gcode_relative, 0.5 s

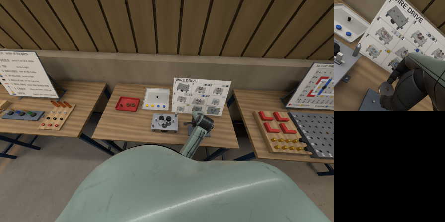R 363 -391 134, 0 -1 -100, 82 -57 0, 19, tips 19 30 148, 20 82 150, 8 54 76, -13 52 68. Base. Head -26 56. Camera 94 -31 888, 50 -25 -83, -44 -90 0

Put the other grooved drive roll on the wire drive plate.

G91 G1 X47.9 Y75.0 Z25.7 A-0.1 B0.4 C27.9 S3.4
